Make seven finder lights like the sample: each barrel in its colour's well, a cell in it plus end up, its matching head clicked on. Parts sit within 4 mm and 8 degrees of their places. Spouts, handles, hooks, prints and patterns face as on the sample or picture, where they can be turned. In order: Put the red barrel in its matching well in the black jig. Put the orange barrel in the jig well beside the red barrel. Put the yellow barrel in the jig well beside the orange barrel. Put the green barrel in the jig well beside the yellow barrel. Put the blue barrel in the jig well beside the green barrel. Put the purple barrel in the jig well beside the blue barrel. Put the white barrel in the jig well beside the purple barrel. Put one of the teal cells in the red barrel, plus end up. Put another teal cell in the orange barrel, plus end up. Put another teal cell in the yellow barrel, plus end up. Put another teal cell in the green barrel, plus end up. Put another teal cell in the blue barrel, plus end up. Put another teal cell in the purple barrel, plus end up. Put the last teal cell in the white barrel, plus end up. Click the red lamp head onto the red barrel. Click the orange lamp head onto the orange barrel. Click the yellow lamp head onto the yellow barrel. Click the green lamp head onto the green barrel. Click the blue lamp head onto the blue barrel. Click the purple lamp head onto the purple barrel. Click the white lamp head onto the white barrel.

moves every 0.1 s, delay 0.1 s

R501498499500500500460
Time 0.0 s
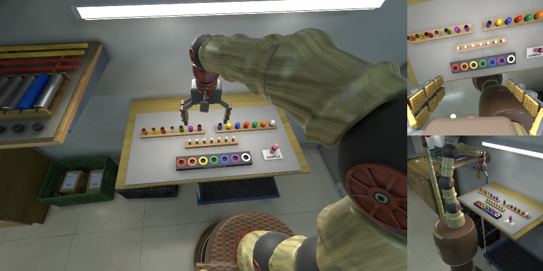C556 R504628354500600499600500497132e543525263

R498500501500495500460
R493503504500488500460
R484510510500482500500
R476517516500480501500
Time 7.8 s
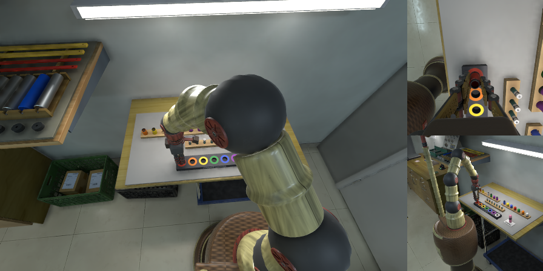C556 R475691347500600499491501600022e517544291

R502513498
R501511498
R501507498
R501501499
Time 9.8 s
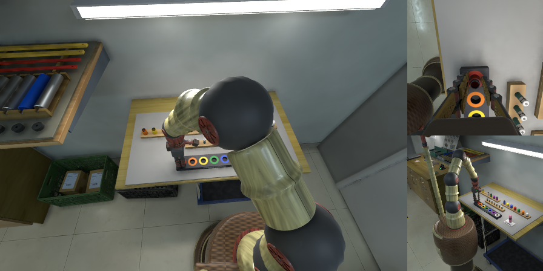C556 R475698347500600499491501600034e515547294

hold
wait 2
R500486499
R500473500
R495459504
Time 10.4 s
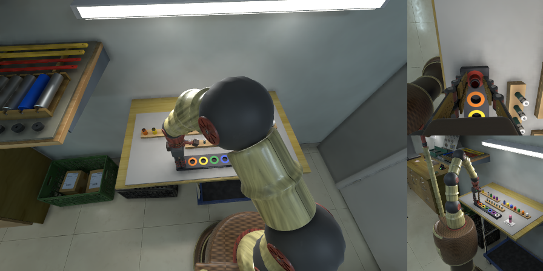C556 R475697347500600499491501600035e516546293

R490456509
R475469520
R464490530
R457505536
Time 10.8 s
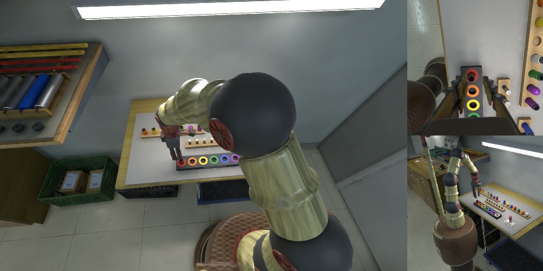C556 R469681352500600500492500600035e517542290

R456507537
R458505535
R458503534
R458503534
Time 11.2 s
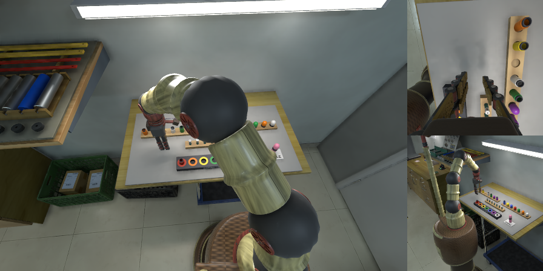C556 R453684365501600498491502600036e507552300

R458504535
R458505535
R459505535
R462504531
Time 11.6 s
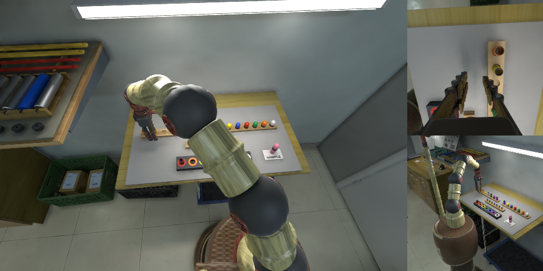C556 R435686380501600498491502600036e496566311

R468503526
R477502518
R486500511
R495499505
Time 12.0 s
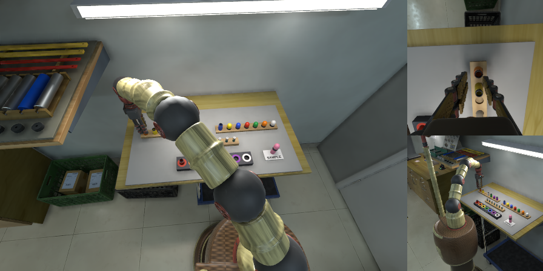C556 R422688391501600498491502600036e488580318

R499497501
hold
hold
R501508498
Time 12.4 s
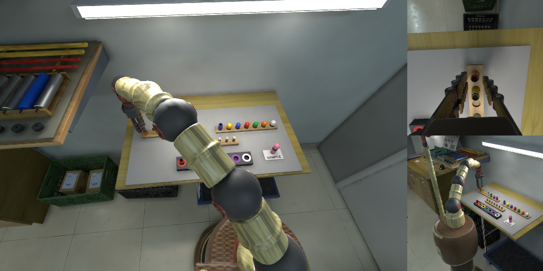C556 R420688393500600499491501600036e486582319

R502516498
R502520498
R501515500500501501465
R501509499
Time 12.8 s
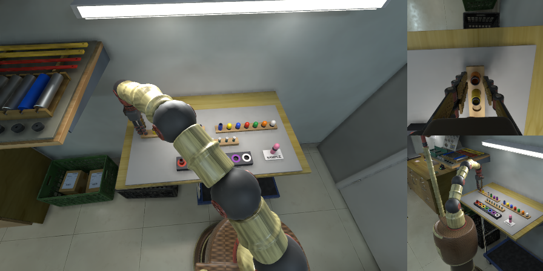C556 R420694393500600499491501600036e486585320

R502504498
hold
hold
R501499499
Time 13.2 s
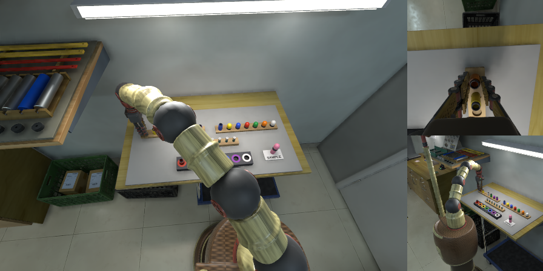C556 R420697392500600499492501600024e486586320

R501499499
hold
hold
hold
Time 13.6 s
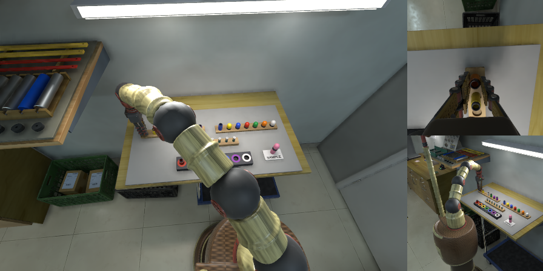C556 R420697393500600499492501600023e485587320

R502487498
R504476497
R513462491
R524460484
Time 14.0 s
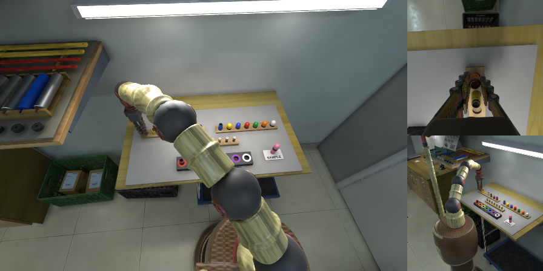C556 R421694392500600499492501600023e487584319

R536469476
R544485471
R548497468
R547499469
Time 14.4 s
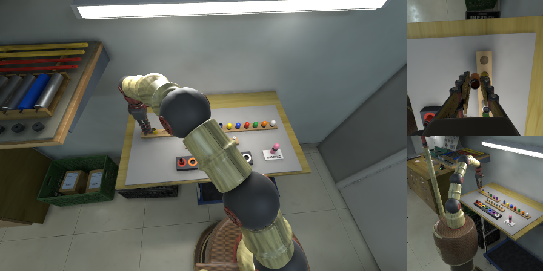C556 R433683384499600500492500600023e495567312

R548499469
R548499468
R548498468
R548498468
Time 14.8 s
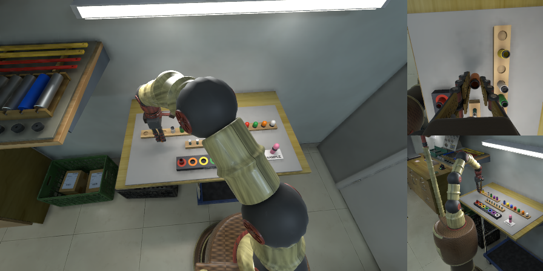C556 R449683374499600499492501600023e507554303

R548498469500499498500
R548499469
R548500469
R546502469
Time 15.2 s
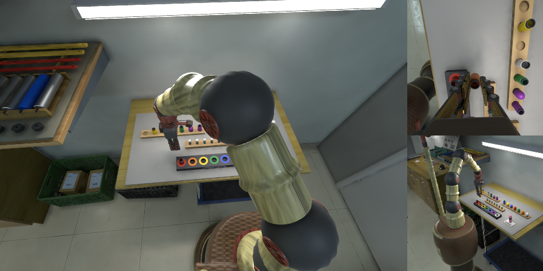C556 R470683360500600500491500600023e517545294

R540507473
R532512479
R520515487
R509513494
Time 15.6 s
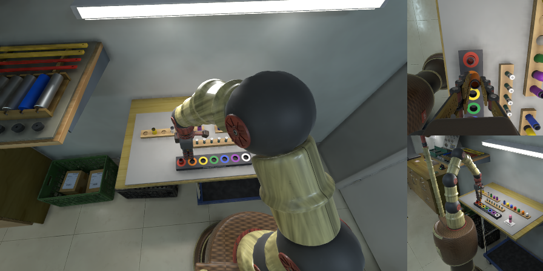C556 R486686350500600500492500600023e524541289

R503508498
hold
hold
hold
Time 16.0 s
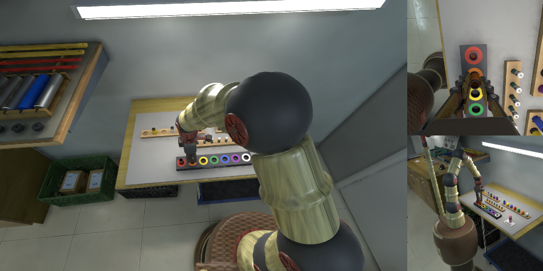C556 R488691348501600499491501600023e524542289

hold
R500500499
R500503499
R500508498
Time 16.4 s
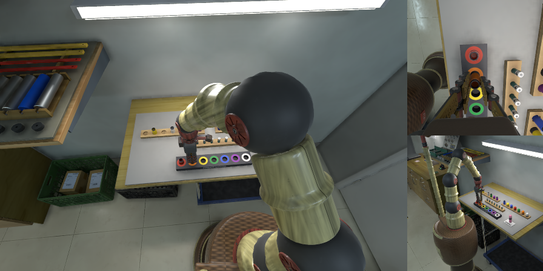C556 R488691348501600499491501600023e524542290

R501511498
R501512499
R501511499
R501506499
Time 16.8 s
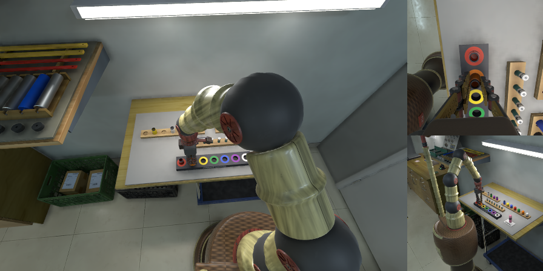C556 R488695348501600499491501600023e523544292

R501501499
R501498499
hold
hold
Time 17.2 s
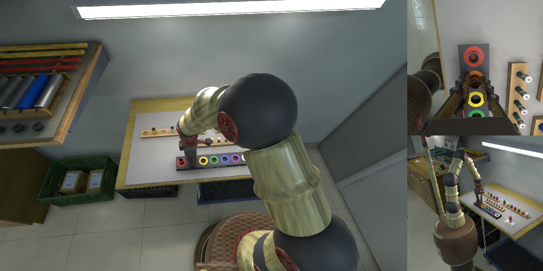C556 R488697348501600499491501600023e522545293

R501498499500500500512
hold
hold
hold
hold
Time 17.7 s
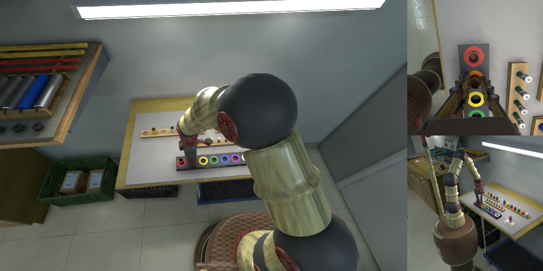C556 R488697348501600499491501600026e522545293

hold
hold
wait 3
R501487499
R500473500
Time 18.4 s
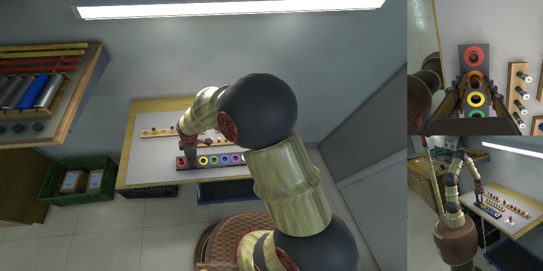C556 R488697348501600499491501600035e522545293

R495457503
R490453507500500500503
R477464519
R465482530499500500500
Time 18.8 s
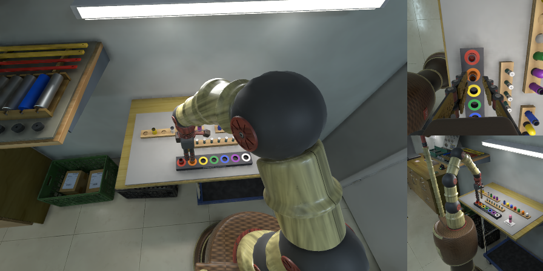C556 R485681350500600500492500600035e525539287

R457499536
R456506537
R457508535
R458507534
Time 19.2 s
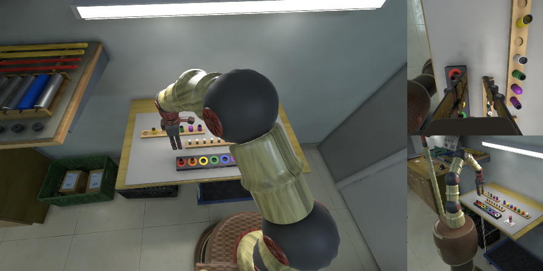C556 R471680363501600498491502600038e517545296

R458507534
R458508535
R457508536
R458508536
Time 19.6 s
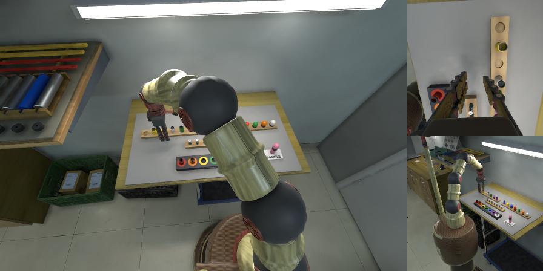C556 R451684379501600498491502600038e506557307

R462507532
R468506526
R477503518
R485501511
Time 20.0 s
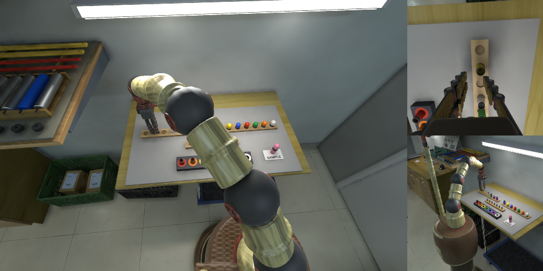C556 R438688390501600498491502600038e496571316

R494499505
R499499501
hold
hold
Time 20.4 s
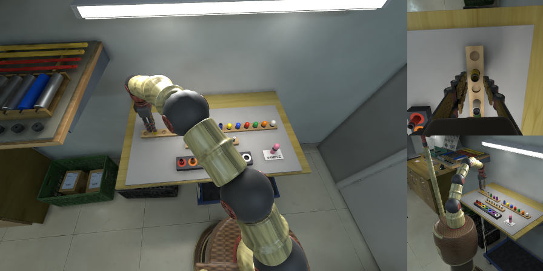C556 R434688394501600499491501600038e494576319

hold
R501507499
R501516499
R502520498500500501500
R501516499500500501462
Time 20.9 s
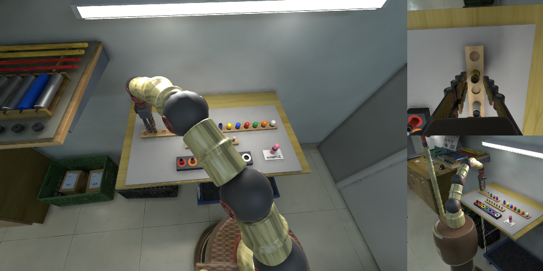C556 R433692394501600499491501600038e493577320

R502509498
R501504499
R501500499
hold
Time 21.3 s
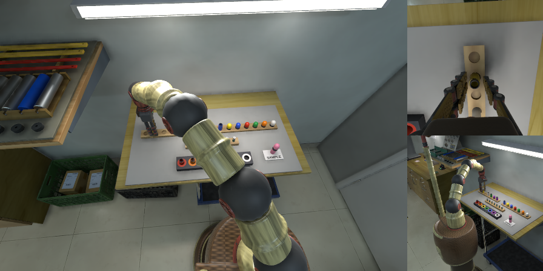C556 R434697394500600499492501600036e493580320

hold
hold
hold
hold
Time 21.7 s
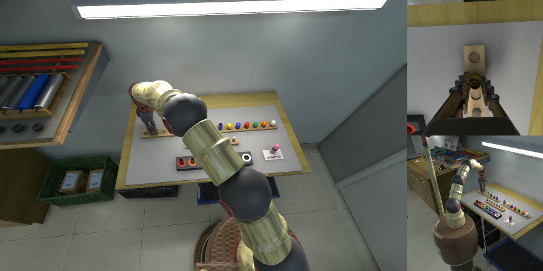C556 R433697394500600499491501600023e493580320

R502485498
R505473496
R520469487
R539479474
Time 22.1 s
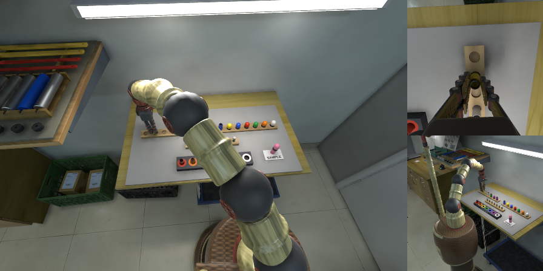C556 R434693393500600499491501600023e494576319

R550488467
R552491466
R552495466
R551496466
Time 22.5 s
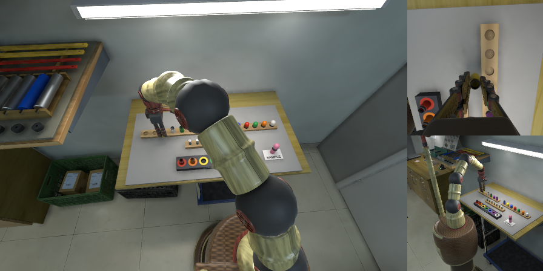C556 R451687383499600500492500600023e504561311

R551495466
R552494466
R552494466
R552495466
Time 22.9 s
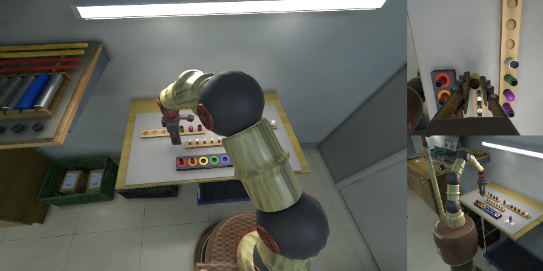C556 R471686369499600499492501600023e516549301

R551494466
R551496467
R546502470500500498500
R539509475
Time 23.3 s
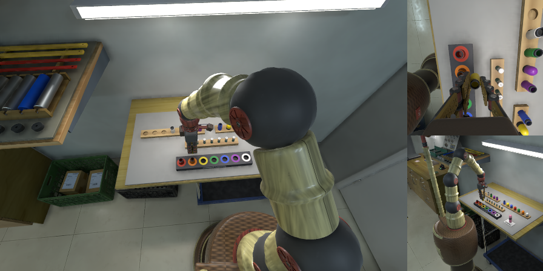C556 R491684356499600499492501600023e527541290

R524514484
R512514493
R504509498
hold
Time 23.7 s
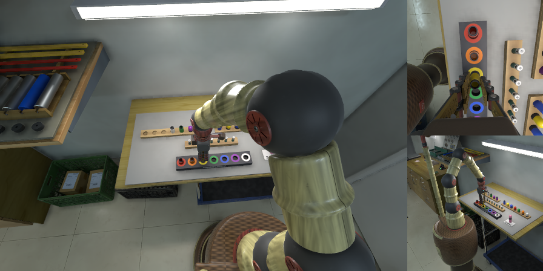C556 R501689350500600499492501600023e530540289

hold
hold
R501498498
hold
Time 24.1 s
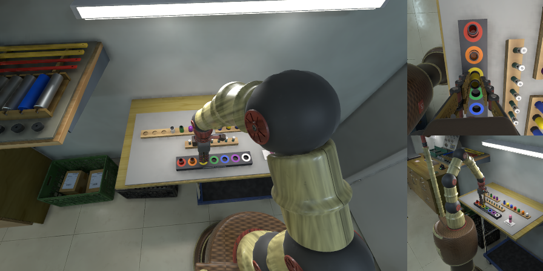C556 R502690349501600499492501600022e531540288

R500501499
R500503499
R500507499
R501510499
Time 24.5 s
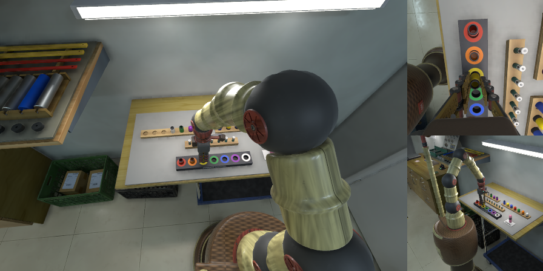C556 R502691349501600499492501600022e530541289

R501513499
R501512499
hold
R501501498
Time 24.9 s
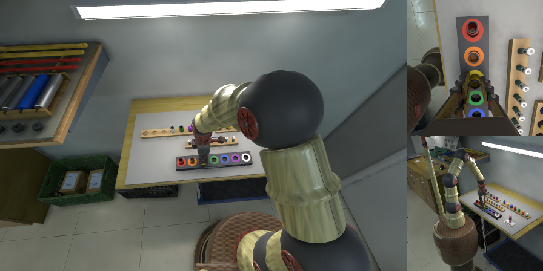C556 R502697349501600499492501600022e529543292

hold
hold
hold
R501499499500500501512
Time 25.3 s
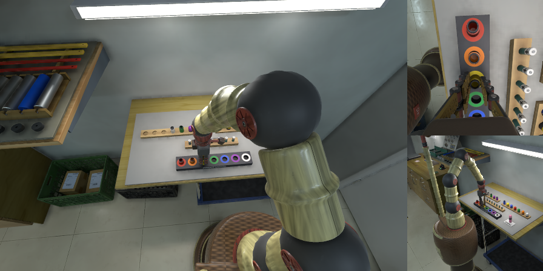C556 R502697349501600499492501600022e529544293

hold
R501498499
hold
hold
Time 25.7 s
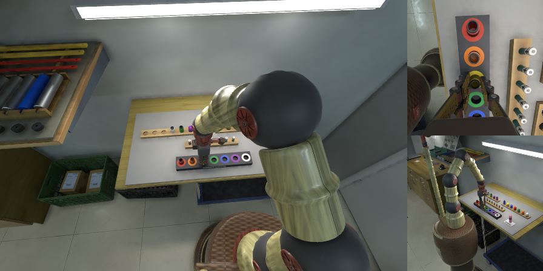C556 R502697349500600499492501600025e529544293

hold
hold
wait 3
R501487499
R501475500
